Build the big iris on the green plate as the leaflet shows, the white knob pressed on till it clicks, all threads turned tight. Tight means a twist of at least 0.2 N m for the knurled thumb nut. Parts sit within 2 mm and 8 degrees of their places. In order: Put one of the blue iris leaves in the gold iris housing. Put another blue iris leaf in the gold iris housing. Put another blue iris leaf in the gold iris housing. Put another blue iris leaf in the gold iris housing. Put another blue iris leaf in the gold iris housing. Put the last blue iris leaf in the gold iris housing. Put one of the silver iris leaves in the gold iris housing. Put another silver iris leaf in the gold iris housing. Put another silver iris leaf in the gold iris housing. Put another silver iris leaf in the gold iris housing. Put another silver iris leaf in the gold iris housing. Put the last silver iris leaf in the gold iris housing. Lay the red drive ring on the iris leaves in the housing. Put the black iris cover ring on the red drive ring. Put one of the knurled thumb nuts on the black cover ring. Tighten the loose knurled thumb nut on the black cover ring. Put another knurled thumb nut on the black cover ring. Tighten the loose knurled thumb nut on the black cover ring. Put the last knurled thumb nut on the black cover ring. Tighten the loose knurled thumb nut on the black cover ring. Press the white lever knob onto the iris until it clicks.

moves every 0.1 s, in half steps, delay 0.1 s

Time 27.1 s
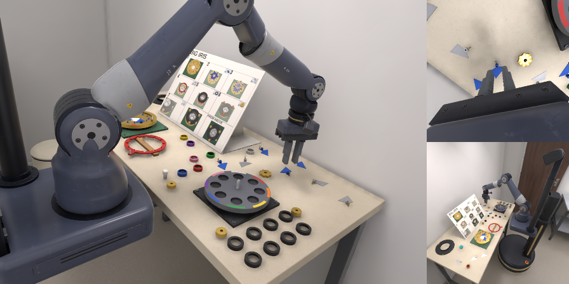C525 R565603453500600500404500472021e503497421

R502526500
R500534500
R500534500
R500526500
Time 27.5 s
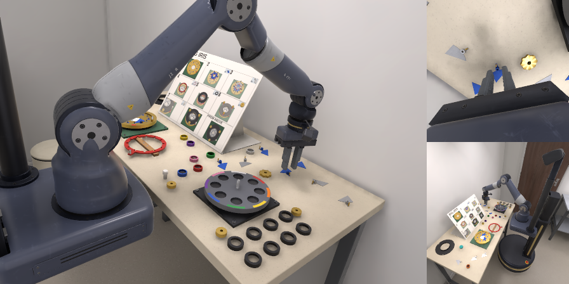C525 R565610453500600500404500472021e505501422

R500516500
hold
hold
R498498498500502500479
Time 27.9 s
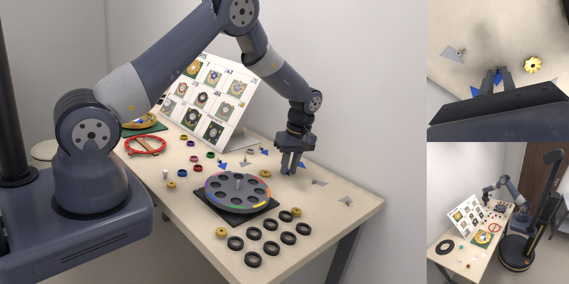C525 R565612453500600500404500472021e506502423

hold
hold
hold
hold
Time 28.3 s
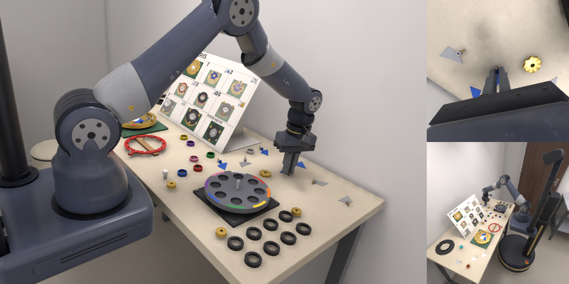C525 R565612453500600500404500473008e506502423

hold
R500486498
R498470498
R494448499500498500500
R484434501500494500500
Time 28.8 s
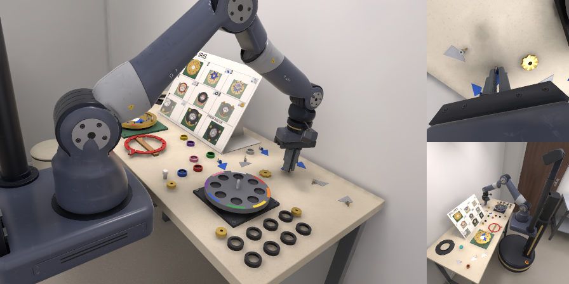C525 R565606453500600500404500472008e504499421

R462434504500488500500
R439446509498482500500
R414466518500474500500
R400486527500468500500
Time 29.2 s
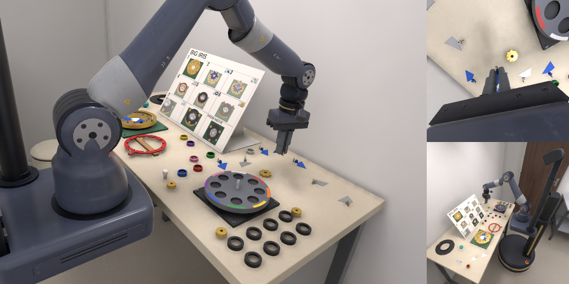C525 R552595455500600500409500459008e492488420

R394496541500466500500
R396498551500466502500
R398498560500466502500
R402498566500466502500
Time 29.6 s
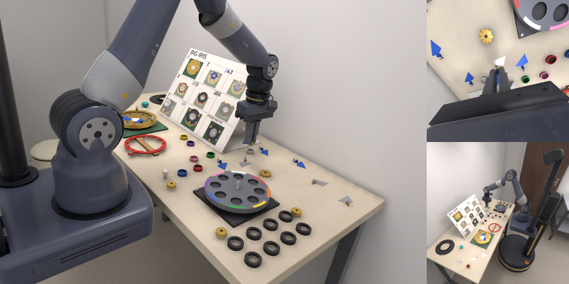C525 R529595466500600500422500437008e480482424

R402498568500466502500
R402498568500466502500
R402498568500464500500
R402500568500464500500
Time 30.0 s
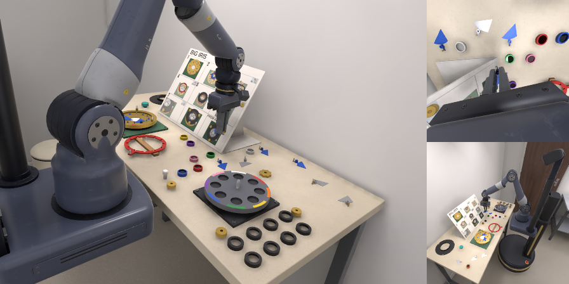C525 R508594481500600499442499419008e470481430

R402500568502466502500
R406500567502466502500
R404498567500464502500
R404498567500466502500
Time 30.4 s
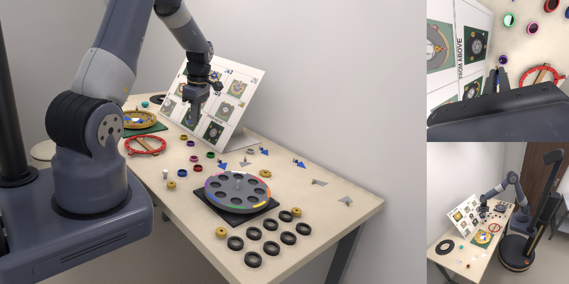C525 R486595497500600499466499406008e461482437

R404498567500466502500
R404500567500466502500
R404498567502466502500
R407500565502466502500
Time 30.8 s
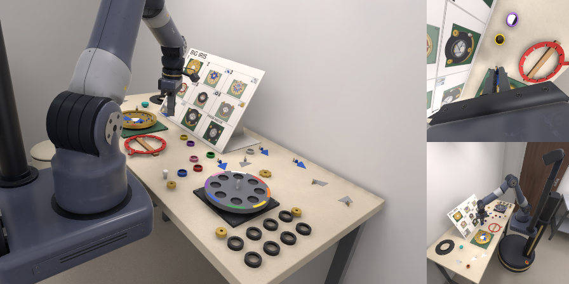C525 R464595512500600499492499400008e452485446

R416506559500470500500
R429514550500474500500
R450522533500482502500
R471526518502490502500
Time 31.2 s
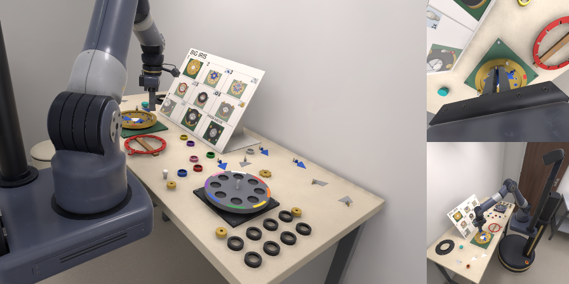C525 R448598523500600499511499401008e445492454

R489522506
R498514500500498500500
R500508498
hold
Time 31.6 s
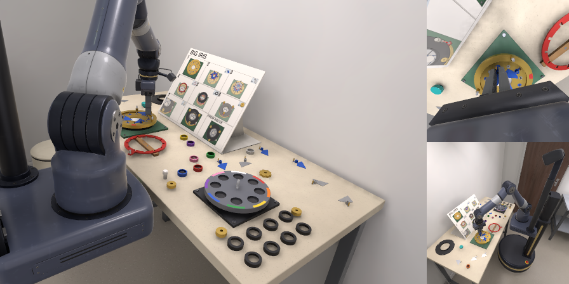C525 R447602524500600499514499401008e445494456

hold
R502498498
hold
hold
hold
hold
R502498498
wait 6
R501504496502500500500
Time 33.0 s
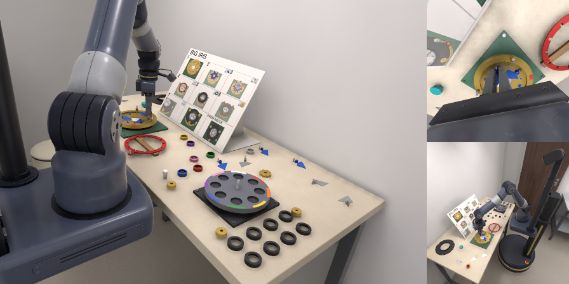C525 R447602524500600499514499401008e445494456

R499508496
R499510496
R500512498
R500510498
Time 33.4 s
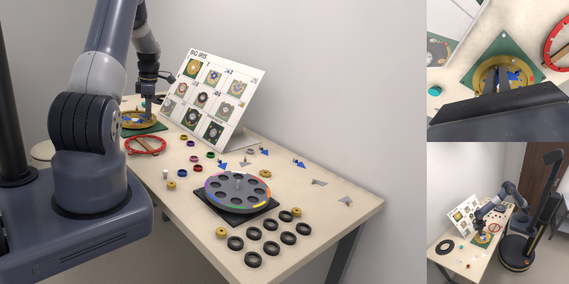C525 R447604524500600500514500401008e445494456

R500508498
R502506498
R502504498
R500502498
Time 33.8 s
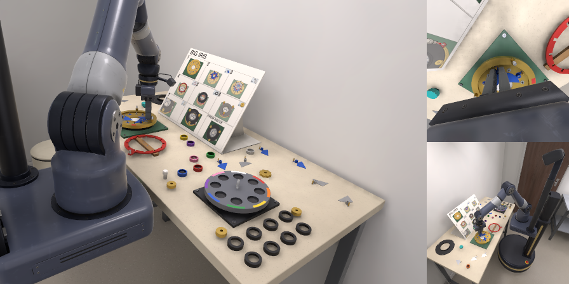C525 R447606524500600500514500401008e445495457

hold
hold
R502498498502500502510
R502498498502500502506
R500498498500500500500
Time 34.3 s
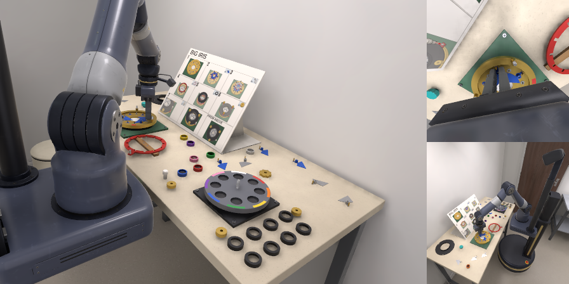C525 R447606524499600501514501401012e445495457

hold
hold
hold
R502494498
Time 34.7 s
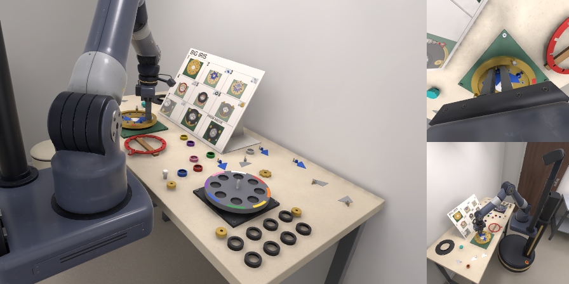C525 R447606524500600500514500401014e445495457

R502486498
R507470492500496500500
R516458486500492500500
R535456474502482500500
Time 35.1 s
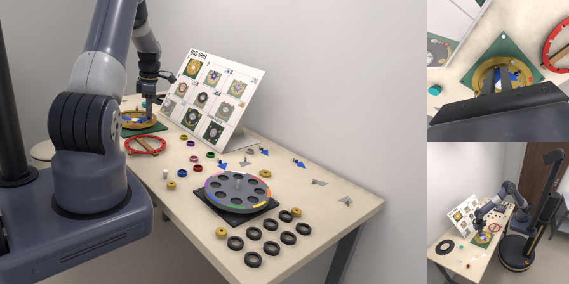C525 R449600522500600500517500401014e445492454

R555462460502472498500
R576474445502462498500
R590488434502454498500
R597498428501450496500
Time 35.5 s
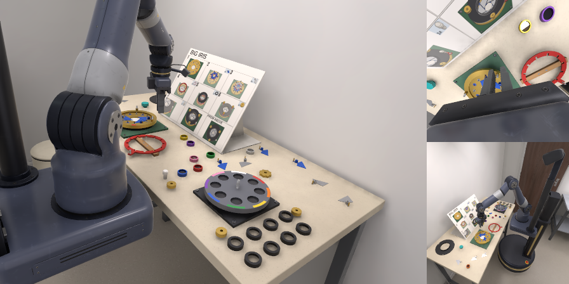C525 R465595511501600502543501410014e452485444

R599500428501448496500
R601500427499448496500
R599498428499448496500
R599498428501448496500
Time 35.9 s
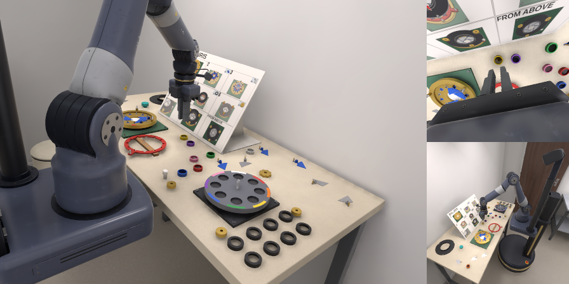C525 R487595496503600503574500433014e461481436

R599498428501448494503
R601500427499448494500
R602500429499448494500
R602500440499448494500
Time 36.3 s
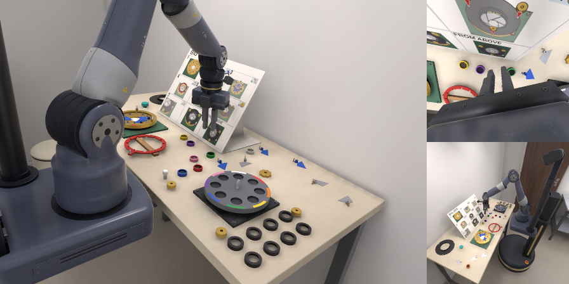C525 R509595481505600505594497467017e469479428

R606498451499448494500
R614500468499448494500
R619500481498448492500
R620500489498448492500
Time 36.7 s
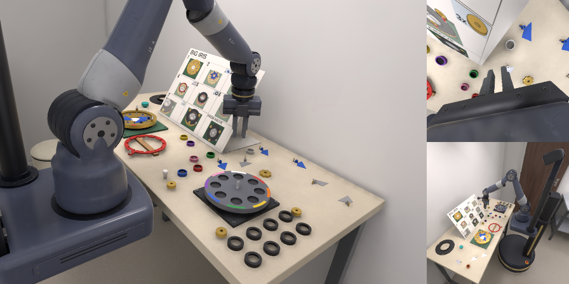C525 R534595473507600507600493506017e481484426

R622498495498450492500
R622500497498450492500
R618502497498450492500
R610506497498452492500
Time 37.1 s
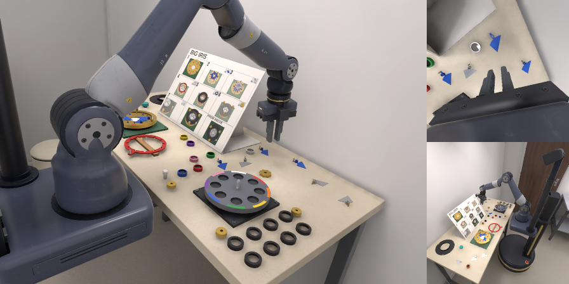C525 R561595472509599508590488543017e496494427

R593514497499460494500
R567522498499472496500
R541528500499482496500
R516524501499492496500
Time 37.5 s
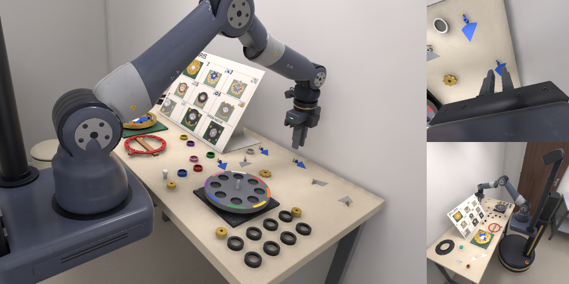C525 R577600472510599509577487563017e506505428

R504518499
R500508498
hold
hold
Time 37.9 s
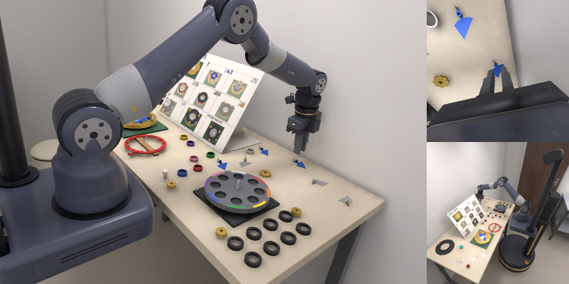C525 R578603472511599509576486563017e507506428

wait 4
R498498500
hold
hold
hold
R498500498
hold
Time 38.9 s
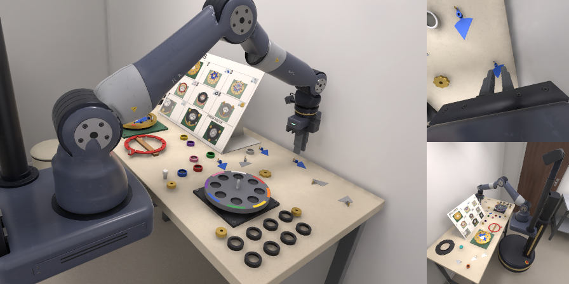C525 R577603472511599509576486563017e506506428

hold
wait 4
R500512500500498500500
R500526500
R500534498
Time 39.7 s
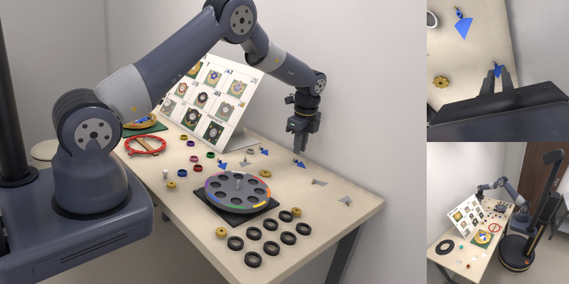C525 R577605472510599509576486564017e507508429

R500532498
R500526498
R500516498
R498506498
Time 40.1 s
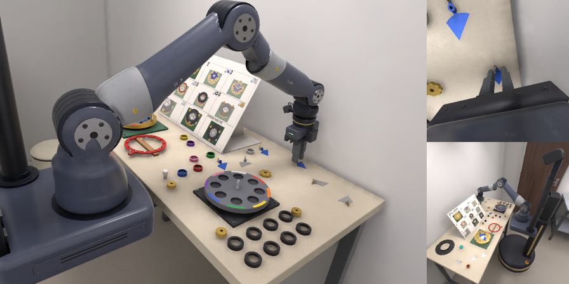C525 R578612472510599509576486564017e509511430

hold
hold
R500498498500500500483
hold
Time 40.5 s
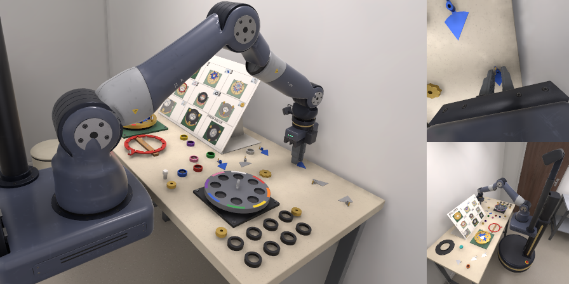C525 R578612472510599509576486564017e509511430

hold
hold
hold
hold
R498486500
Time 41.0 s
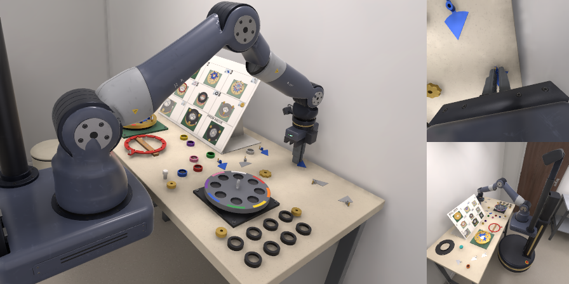C525 R578612472510599509576486564008e509511430

R498470500
R494448499500498498500
R483432497500494498500
R458434497498486500500
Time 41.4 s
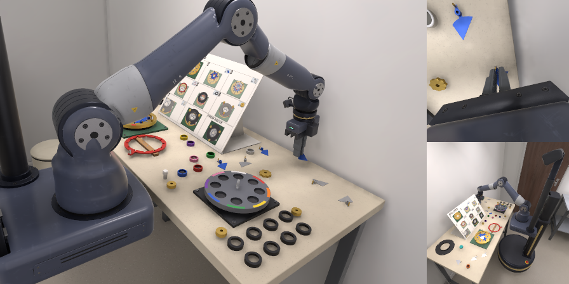C525 R576602472511599509574486565008e505505428

R436446497496478501500
R412468498494470501500
R391488497492464502500
R381496497492460502500
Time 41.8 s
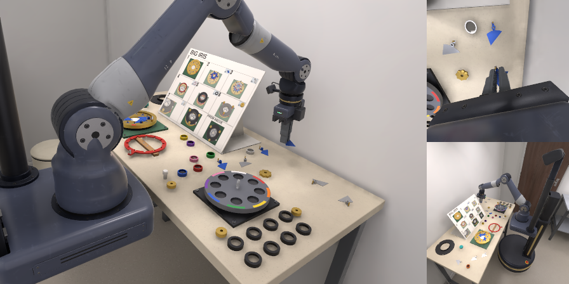C525 R558595472509599507558489580008e493492426

R379498497492458502500
R380500501492458502500
R381500509495458503500
R386498520495458503500
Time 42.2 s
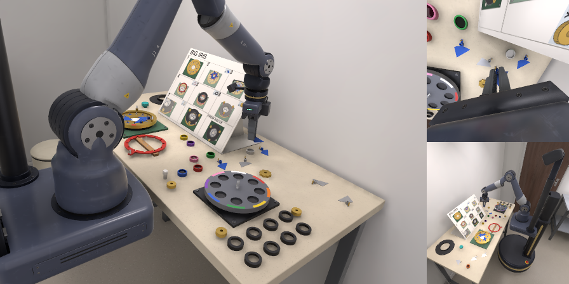C525 R531595473507600504530494595008e479483426

R385498528495458503500
R387498536495458503500
R388498542495458505500
R391498544495460505500
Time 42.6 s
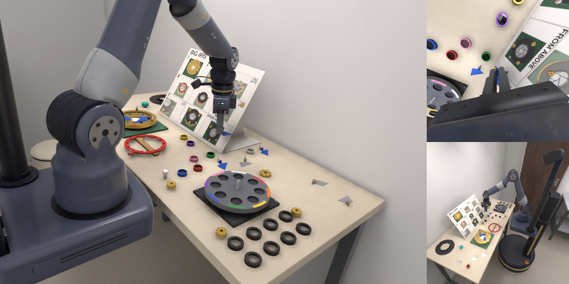C525 R506594480504600501498499600008e468479428

R389500544495458505500
R389500544497458505500
R389498544497460505500
R391498544497460505500
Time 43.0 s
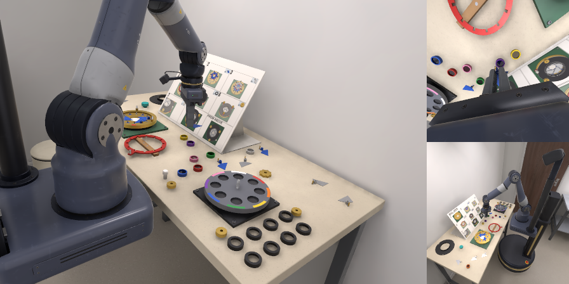C525 R481595490501600498466502594008e458479433

R389500546497458507500
R391500544497458507500
R389500544497458507500
R391498544497458507500
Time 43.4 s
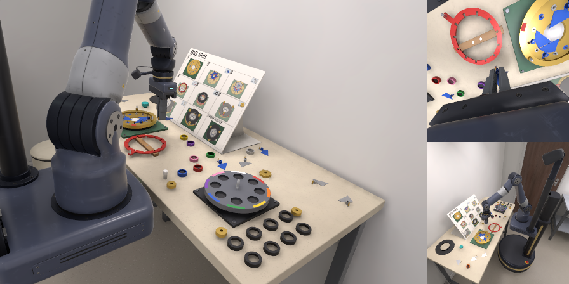C525 R456595500499600495438503579008e449481439

R391500544497460507500
R402506539497464507500
R421514531499470506500
R447522521501478506500
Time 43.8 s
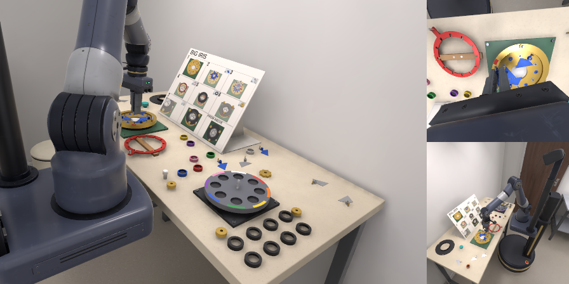C525 R435596508496600492419502558008e440486447

R470526511501488504500
R487524505
R496516501
R500508498500500500500
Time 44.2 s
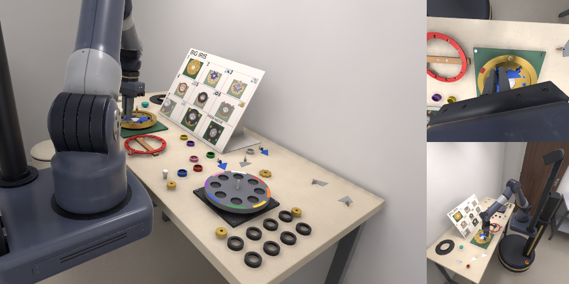C525 R430602510495600492416500554008e438489450

hold
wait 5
R503498497
hold
hold
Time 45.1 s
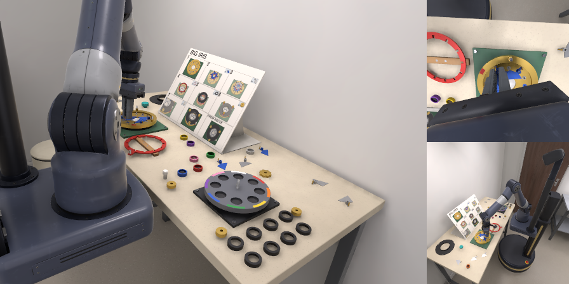C525 R431602510495600492416500554008e438489451

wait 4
R501502504
R501506506502500498500
R501502504
hold
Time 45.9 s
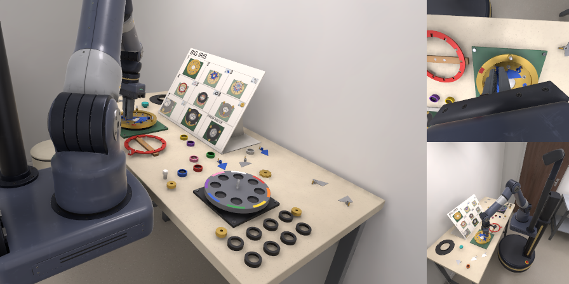C525 R431603511496600492416501554008e438489451

R502500498
R502504498
R502508498
R500508498
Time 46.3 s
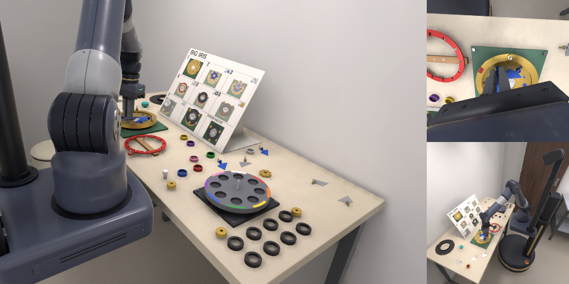C525 R431603511496600493416501554008e438490452

R500508498
R500508498
R500506500
R502504500
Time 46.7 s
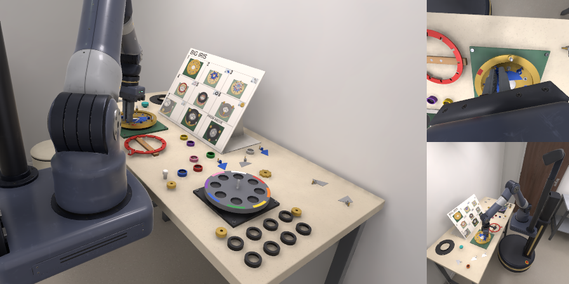C525 R431605511496600492416501554008e438491453

hold
hold
hold
R500500498500500500510
R500500498500500500506
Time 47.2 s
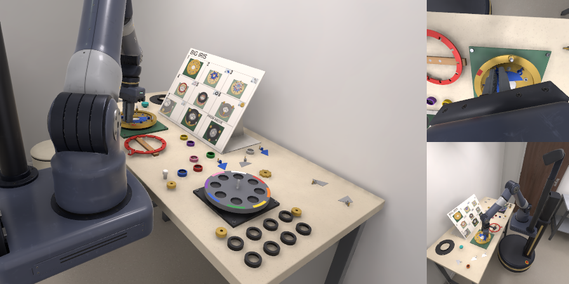C525 R431606511496600492416501554008e438491453

hold
hold
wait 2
R502492498
R502486498
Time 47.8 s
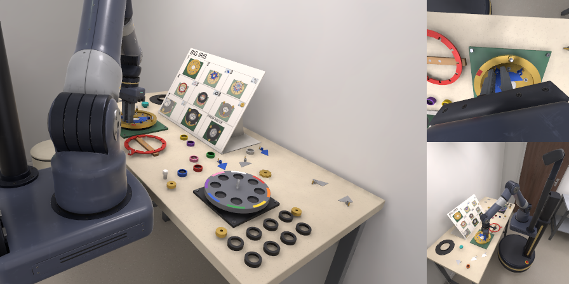C525 R431606511496600492416501554014e438491453

R505472497500502500500
R512460491502508498500
R530456479502520498500
R550460467500532498500
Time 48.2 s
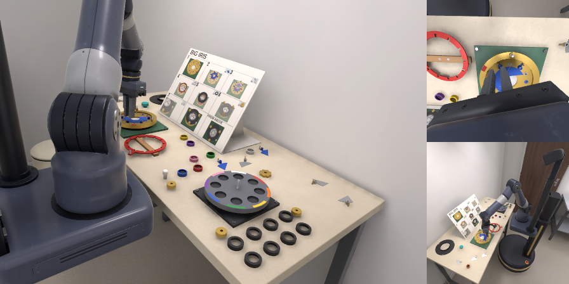C525 R434598509497600493420502560014e439486448

R572474456499546496500
R589488446501558494503
R598496440501564496500
R597498438501564496503
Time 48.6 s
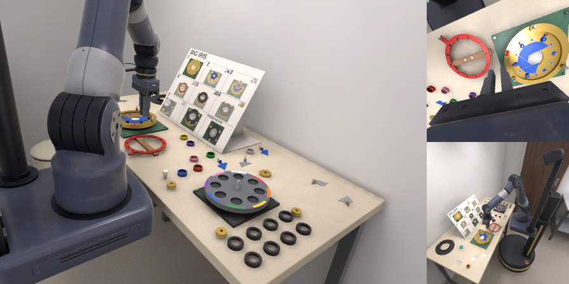C525 R453595498497600495451503587017e447480439

R597500438501564494500
R598500440501562494500
R600500440501564496500
R597500438501564496500
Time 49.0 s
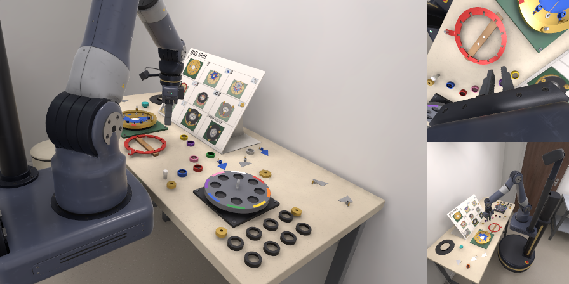C525 R474595485498600497498503600018e456477431

R599498438501564496503
R599498438501564496500
R597500438502564498500
R596500441502562498500
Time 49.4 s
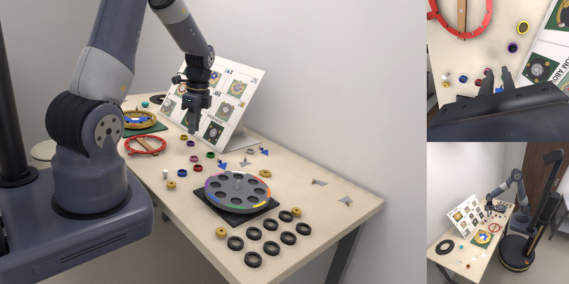C525 R496595472499600499546501589021e464476424

R587508447502556498500
R572516456500546498500
R551524471500532498500
R531528483500518498500
